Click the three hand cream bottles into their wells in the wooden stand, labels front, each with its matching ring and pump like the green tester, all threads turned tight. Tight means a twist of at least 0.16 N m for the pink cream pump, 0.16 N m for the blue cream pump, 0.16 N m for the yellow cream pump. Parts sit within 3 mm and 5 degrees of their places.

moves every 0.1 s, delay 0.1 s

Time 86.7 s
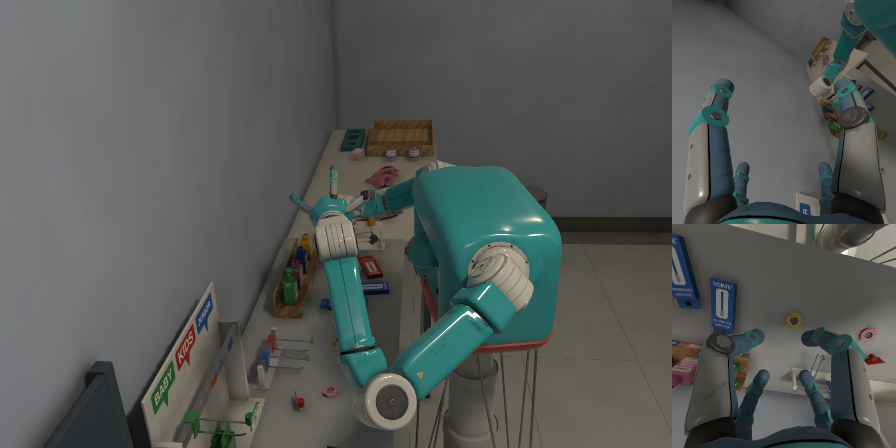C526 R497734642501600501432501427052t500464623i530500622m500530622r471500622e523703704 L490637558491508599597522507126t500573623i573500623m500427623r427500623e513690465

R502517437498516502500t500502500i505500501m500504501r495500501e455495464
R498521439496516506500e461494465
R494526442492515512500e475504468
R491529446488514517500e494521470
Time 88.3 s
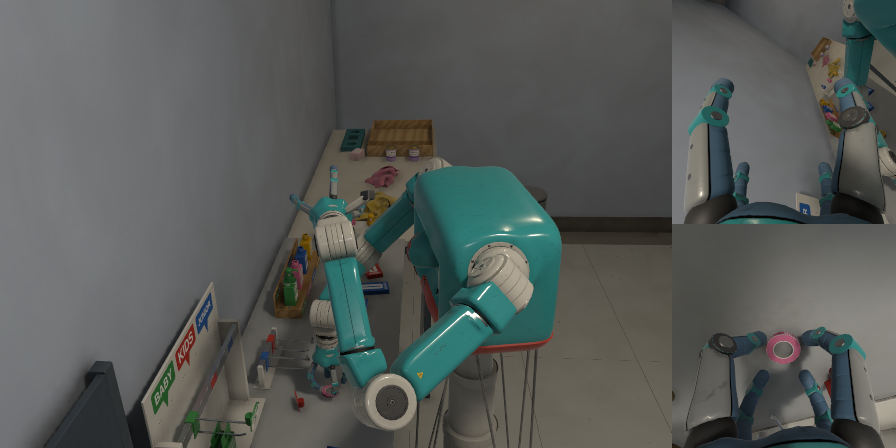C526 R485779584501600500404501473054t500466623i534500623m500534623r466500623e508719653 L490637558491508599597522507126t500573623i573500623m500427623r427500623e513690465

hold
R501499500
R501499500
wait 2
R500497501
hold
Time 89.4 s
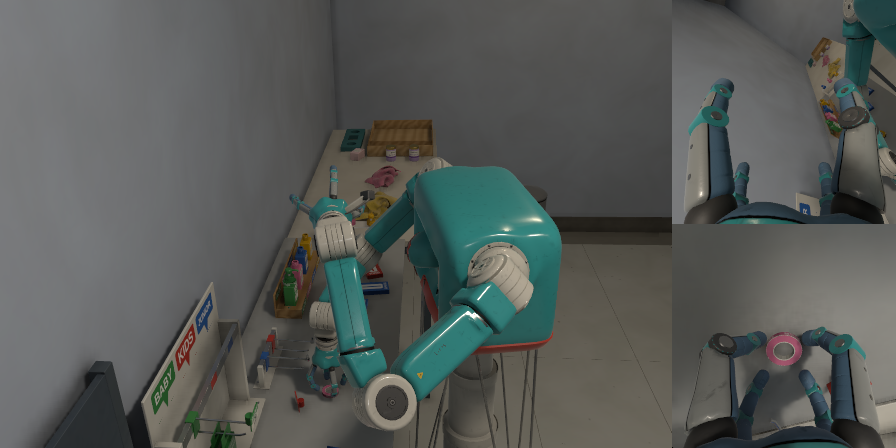C526 R484780585501600500404500473054t500466623i534500623m500534623r466500623e508719653 L490637558491508599597522507126t500573623i573500623m500427623r427500623e513690465

R501505500
R501505500
R501504500
R501504500
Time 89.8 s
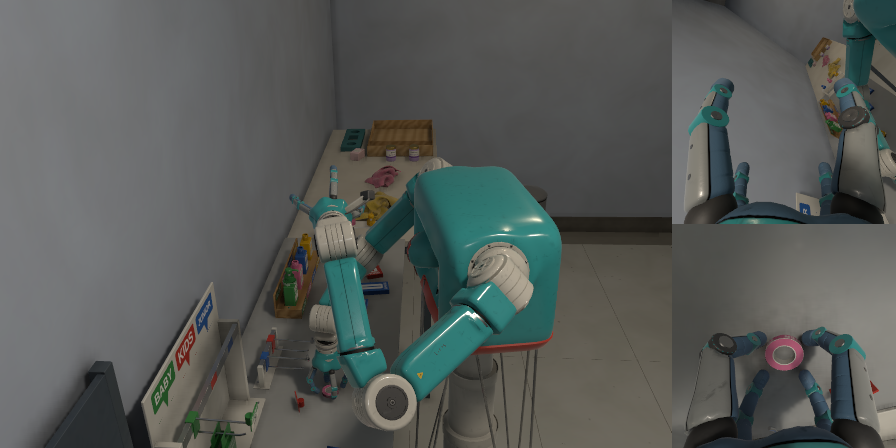C526 R484782585501600500404500473054t500466623i534500623m500534623r466500623e509720652 L490637558491508599597522507126t500573623i573500623m500427623r427500623e513690465

R501505500
R501505500
R501499500
Rr500500501
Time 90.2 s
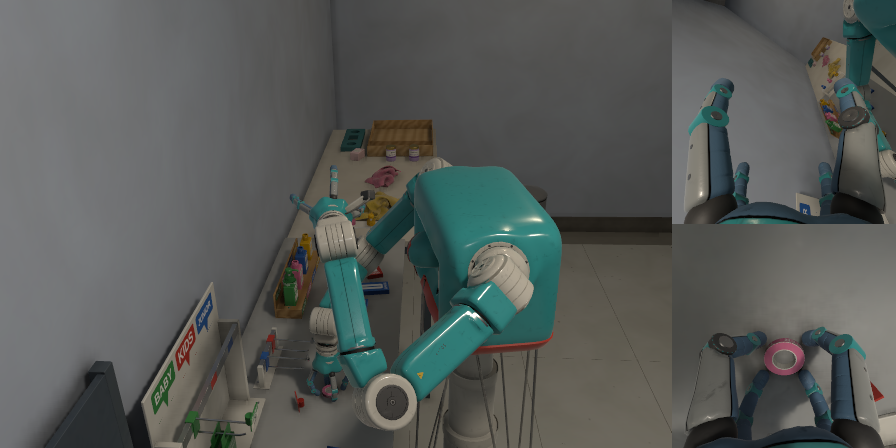C526 R484783585500600500404500473054t500466623i534500623m500534623r466500623e509720652 L491637558491508599597522507126t500573623i573500623m500427623r427500623e513690465

hold
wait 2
R500499500
Rt500503500i496500500m500496500r504500500
Rt500511500i488500500m500488500r512500500
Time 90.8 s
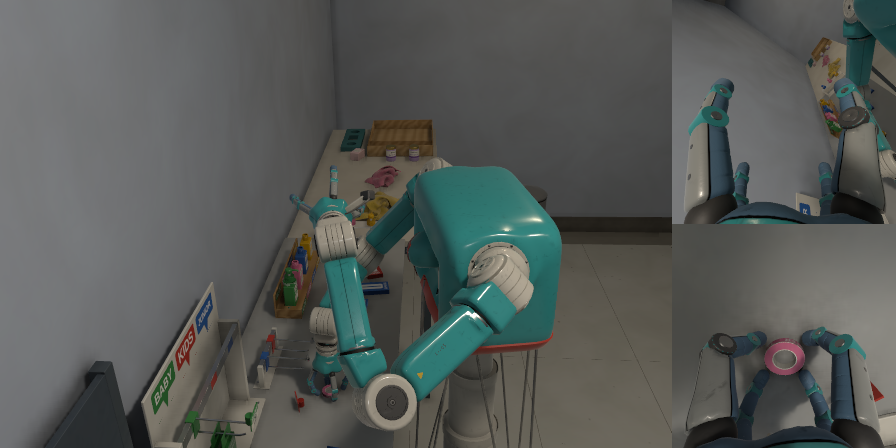C526 R484783585501600500404501473053t500467623i534500623m500534623r466500623e509720652 L490637558491508599597522507126t500573623i573500623m500427623r427500623e513690465

R501498500
R501498500t500511500i488500500m500488500r512500500
Rt500502500i498500499m500498499r502500499
Rt500502499i496500498m500495498r504500498
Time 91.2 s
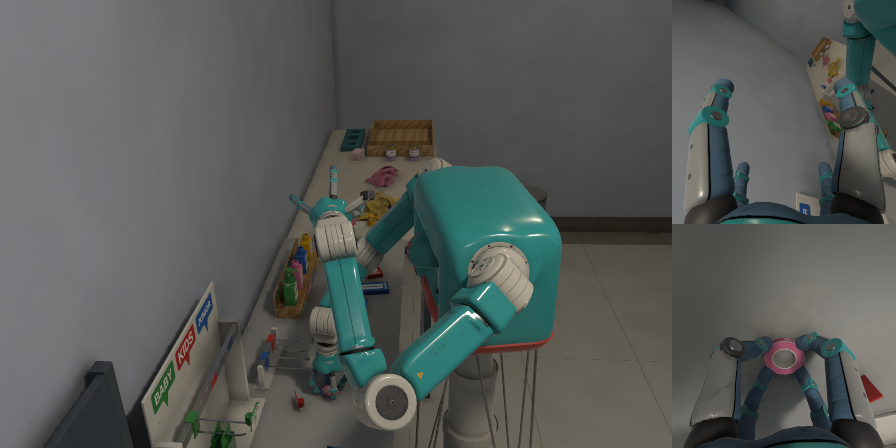C526 R485783585501600500404500473037t500475624i526500624m500526624r475500624e509720652 L490637558491508599597522507126t500573623i573500623m500427623r427500623e513690465

hold
Rt500502498r504500498
Rm500496498
hold
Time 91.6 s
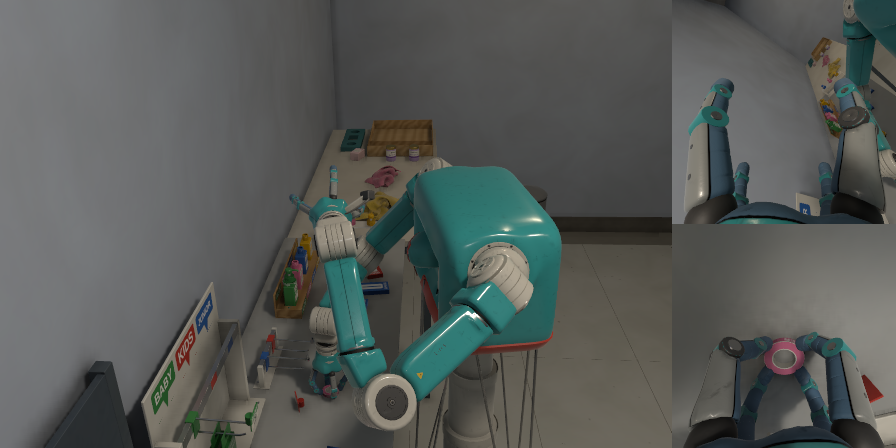C526 R484783585501600500404501473038t500474623i526500623m500526623r475500623e509720652 L490637558491508599597522507126t500573623i573500623m500427623r427500623e513690465

hold
hold
R501486500500500501500
R501472501499500502500
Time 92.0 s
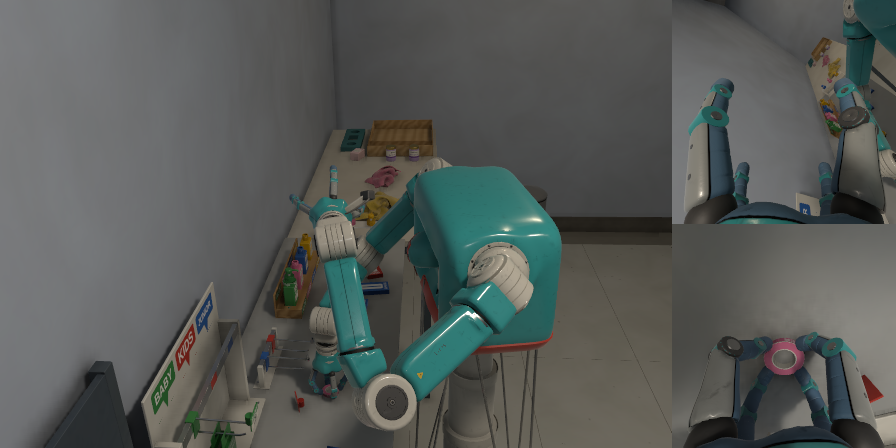C526 R485781585500600500404500473038t500474622i526500623m500526623r475500623e509720653 L490637557491508599597522507126t500573623i573500623m500427623r427500623e513690465

R503459509493503509500
R506453518487505517500
R508455526484506522500
R508460529484506523500
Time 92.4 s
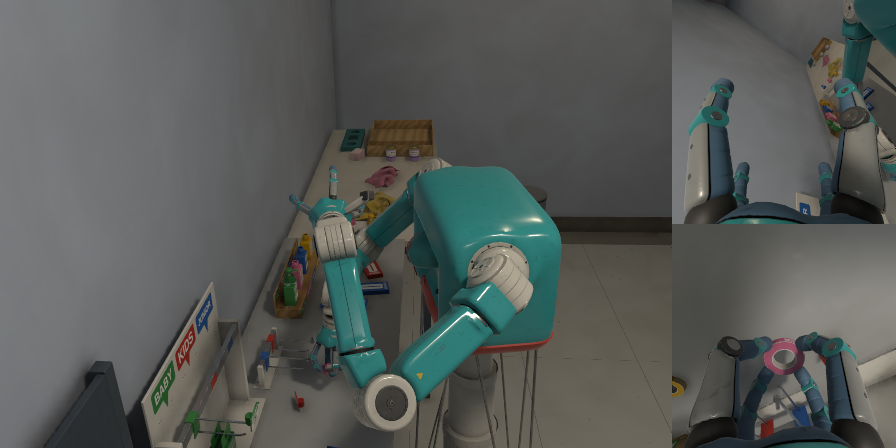C526 R485763591479596484405476481038t500474622i526500623m500526623r475500623e512719670 L490637558491508599597522507126t500573623i573500623m500427623r427500623e513690465

R508466529491506514500
R506470529499506502500
R503469536505508493500e495483520
R502466545507510489500e492477523
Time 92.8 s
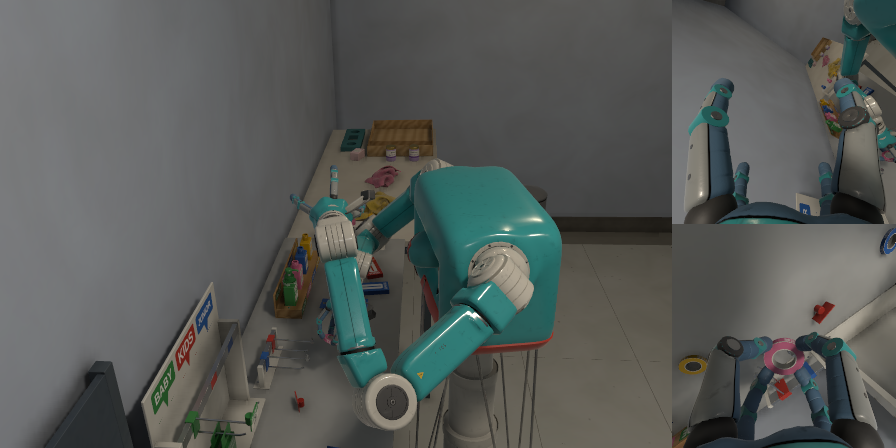C526 R487750605469593482406468492038t500474622i526500623m500526623r475500623e516715684 L490637557491508599597522507126t500573623i573500623m500427623r427500623e513690465

R501465553508511487500e493471528
R500467556507511486500e491455537
R497469557505511488500e498447543
R494472559504512492500e512454543
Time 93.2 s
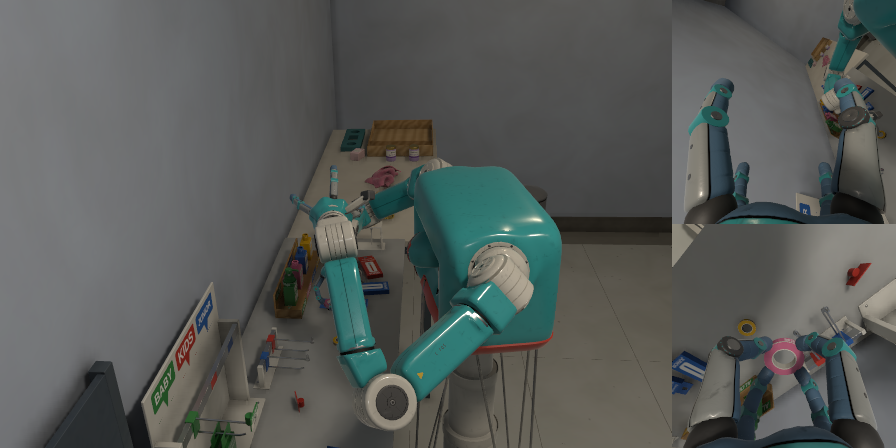C526 R486736629485599496401485505038t500474622i526500623m500526623r475500623e513698699 L490637557491508599597522507126t500573623i573500623m500427623r427500623e513690465

R493476560502513497500
R491480561501513501500
R488483562502512506500
R486486561503512510500
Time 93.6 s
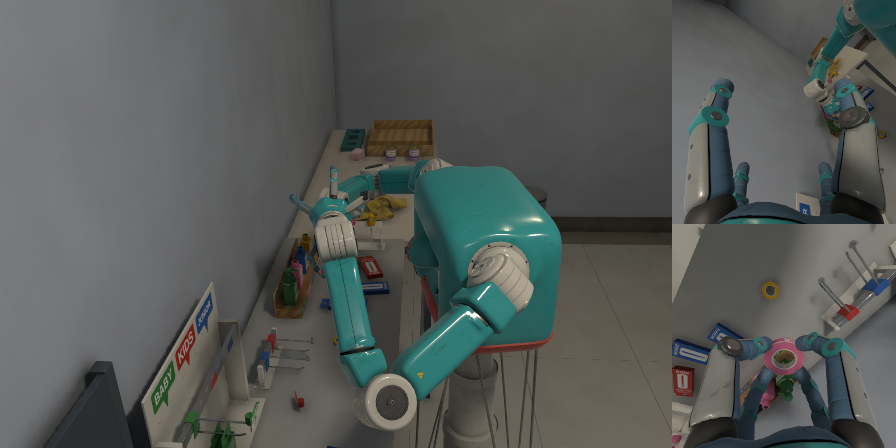C526 R482728655484599501404484524038t500474622i526500623m500526623r475500623e527683716 L490637558491508599597522507126t500573623i573500623m500427623r427500623e513690465

R483489561504512515500e543472524
R481492561506512518500e542476519
R479496560507512517500e534479513
R477500559506511515500e526483508
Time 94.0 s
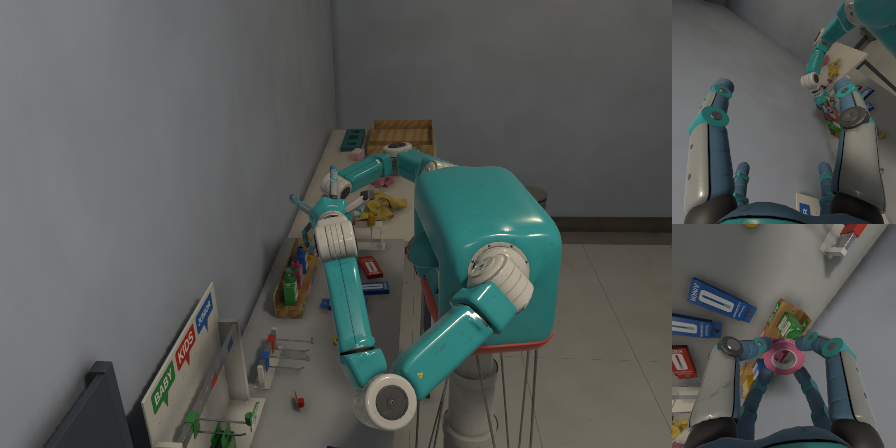C526 R472725681463592513416461538038t500474622i526500623m500526623r475500623e544671725 L490637558491508599597522507126t500573623i573500623m500427623r427500623e513690465

R475504555503510507500i496499498r503499499e513491504
R475507551500509497500e496500499
R475510545494508487500e483513495
R476514540489507479500e468521489
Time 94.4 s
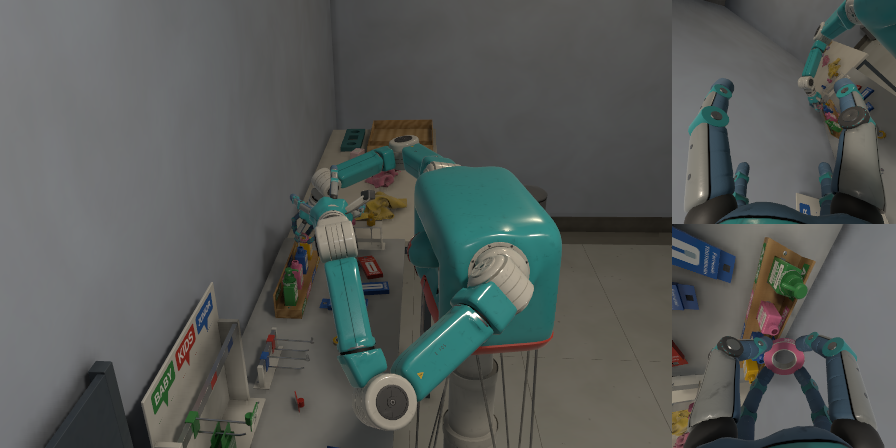C526 R461728703468593517421463549038t500474622i526500622m500526623r474500623e544671725 L490637558491508599597522507126t500573623i573500623m500427623r427500623e513690465

R479520533487505478500
R482525527488505480500
R489525518491504486500
R495519509496502492500
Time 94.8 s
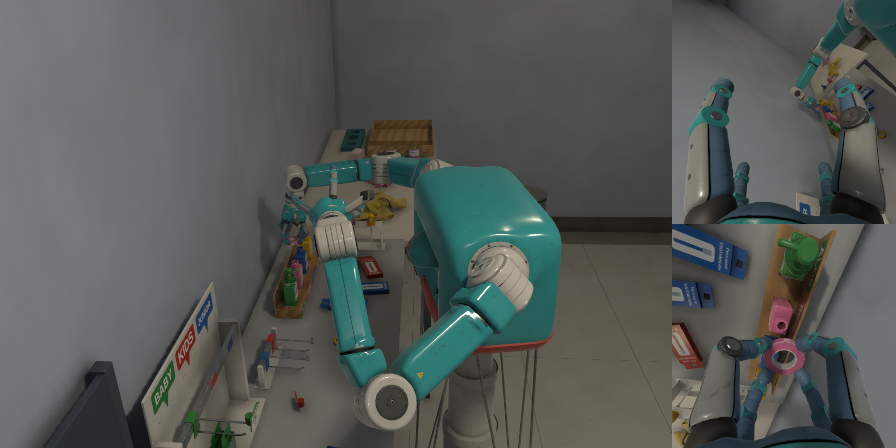C526 R454739714497600502419497558038t500474622i526500622m500526623r474500623e528680718 L490637558491508599597522507126t500573623i573500623m500427623r427500623e513690465

R500512504499501497500
R501506501
R501502500
hold
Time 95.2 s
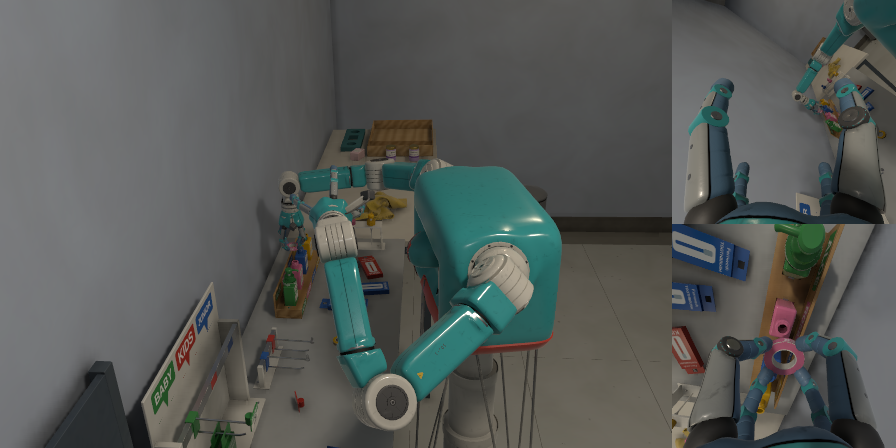C526 R454743715500600500419500559038t500474622i526500622m500526623r474500623e526683716 L490637558491508599597522507126t500573623i573500623m500427623r427500623e513690465

hold
hold
R502508496
R503517491
R503520492
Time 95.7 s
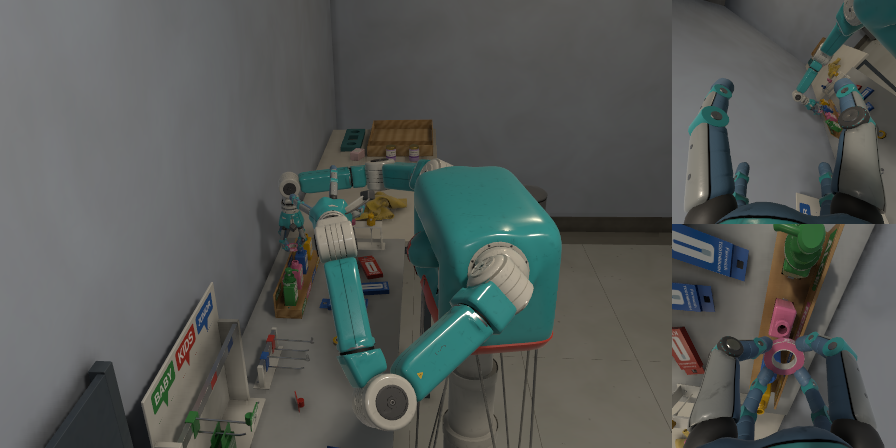C526 R454745714500600501419499559038t500474622i526500622m500526623r474500623e526685715 L490637558491508599597522507126t500573623i573500623m500427623r427500623e513690465

R502518495
R502516498i497499499m500497499r503499499
R502514500
R501512500
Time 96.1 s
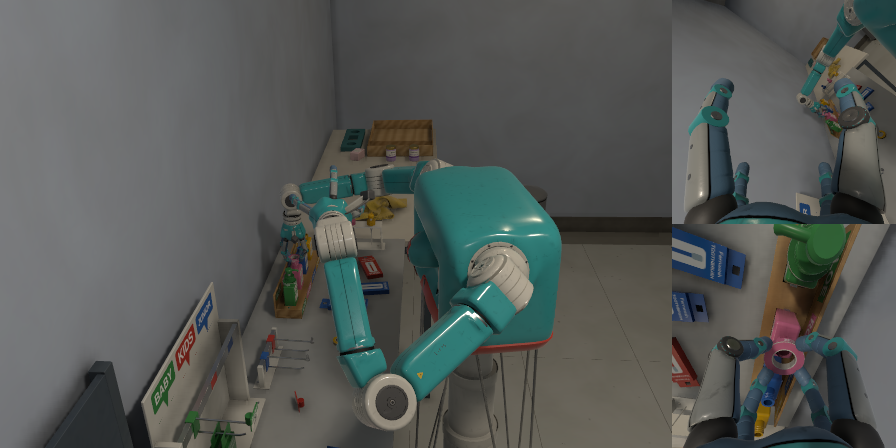C526 R455753712500600501419499559038t500474622i526500622m500526623r474500623e526688714 L490637558491508599597522507126t500573623i573500623m500427623r427500623e513690465

R500510499
R500506500
R500503500
R501501500
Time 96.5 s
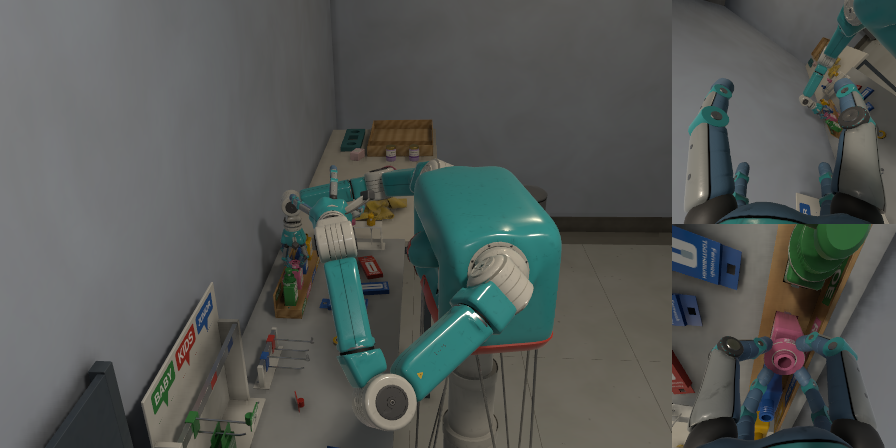C526 R454757712500600501419499559038t500475622i526500622m500526623r474500623e526690713 L490637558491508599597522507126t500573623i573500623m500427623r427500623e513690465

hold
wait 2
R501499500
R501500500i497499499m500497499r502499499
R501501499t500501500i499500500m500499500r501500500
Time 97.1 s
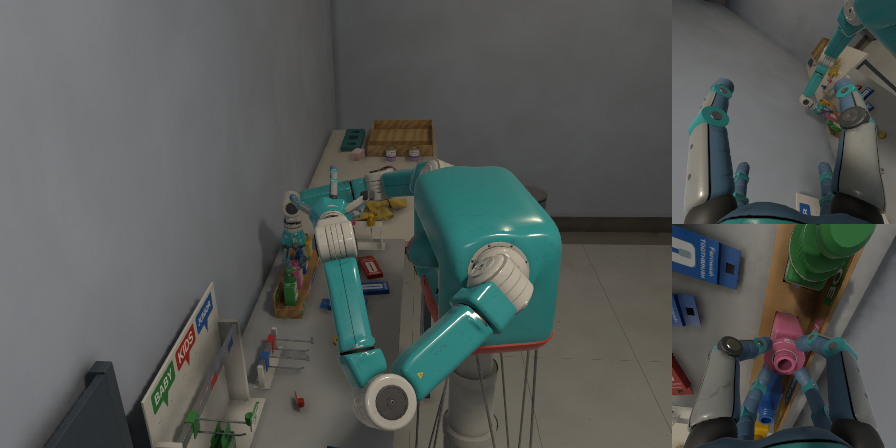C526 R455758712499600501419499559038t500475622i526500622m500526623r474500623e526690713 L490637558491508599597522507126t500573623i573500623m500427623r427500623e513690465

R501501499t500499500i501500500m500501500r499500500
R501499500t500498500i502500500m500502500r498500500
R501496500t500496500i504500500m500504500r496500500
R501486500t500495500i505500500m500505500r495500500
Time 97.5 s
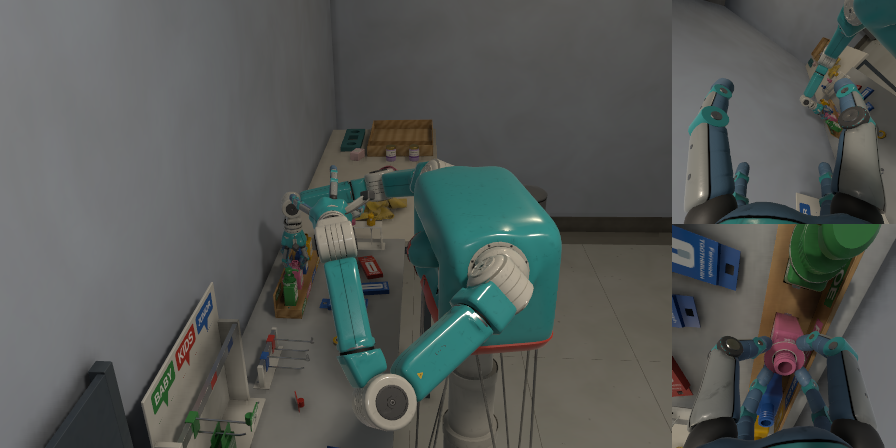C526 R455758711500600501419499559041t500473623i527500623m500527623r473500623e526690713 L490637557491508599597522507126t500573623i573500623m500427623r427500623e513690465

R501474500501501502500t500494500i505500500m500506500r494500500
R501466495503505510500i504500500r495500500
R502464489506509519500i503500500
R504468481507511525500
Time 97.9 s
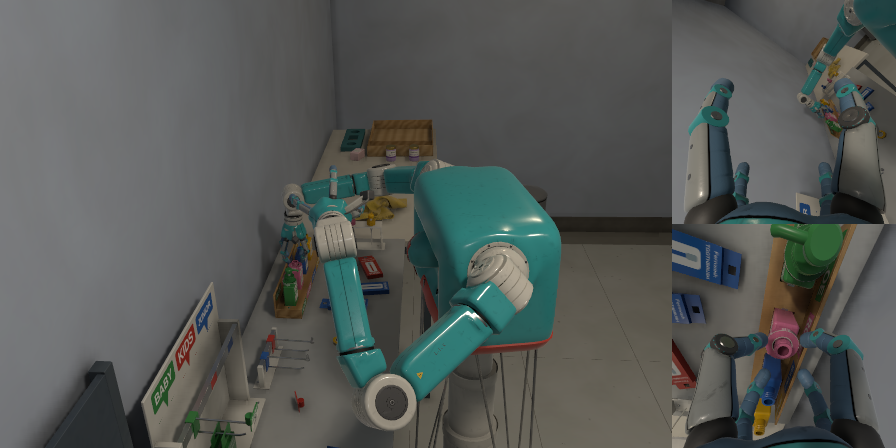C526 R454748710490599504423489563052t500467623i532500623m500533623r467500623e533684719 L490637557491508599597522507126t500573623i573500623m500427623r427500623e513690465

R504473474506512528500
R503479466503512529500
R502484460500513530500
R503489451494515529500
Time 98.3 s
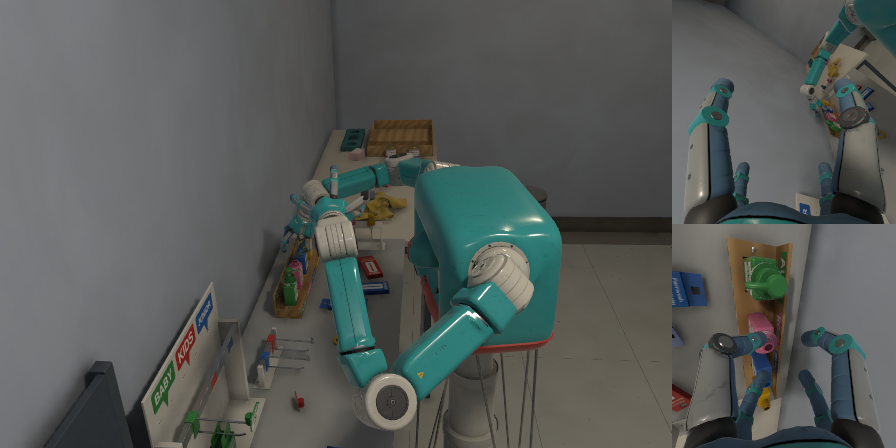C526 R455737699452586516447457573054t500467623i534500623m500534623r466500623e545684723 L490637558491508599597522507126t500573623i573500623m500427623r427500623e513690465

R503491445488517526500e506544485
R502494442481516519500e498548478
R500498442476514512500e493547473
R500501445475511506500e491542472
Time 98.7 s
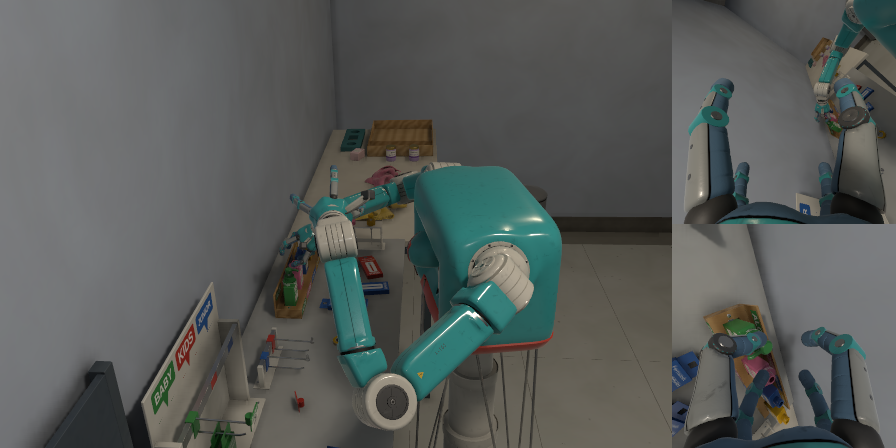C526 R455734675430570514481462591054t500467623i534500623m500534623r466500623e545704714 L490637558491508599597522507126t500573623i573500623m500427623r427500623e513690465

R501501451478508504500e491534473
R501500463486505504500e494526478
R501499474492503504500
R501498487
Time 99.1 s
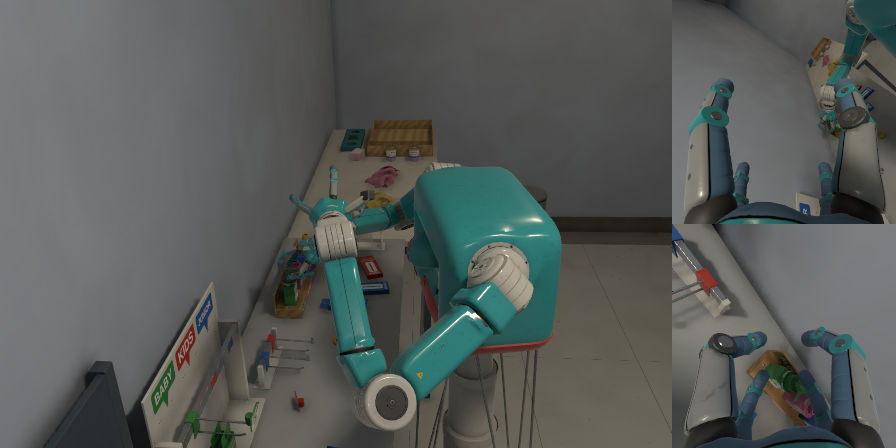C526 R456734656427568503493488599054t500467623i534500623m500534623r466500623e543716705 L490637557491508599597522507126t500573623i573500623m500427623r427500623e513690465

hold
hold
hold
B500500502
B498500508
